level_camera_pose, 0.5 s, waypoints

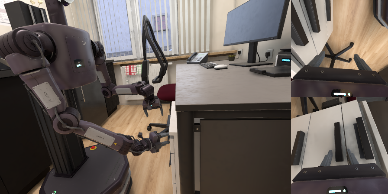R 85 478 730, 87 12 47, 15 -99 -3, 46. L 23 393 903, 16 92 35, -97 9 21, 96. Camera 609, -3 28 96, 99 10 0
R521619433587512547515401497046 L506598476516592535403509521096

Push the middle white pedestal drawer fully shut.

R506619432587513547517402496046 L497592482
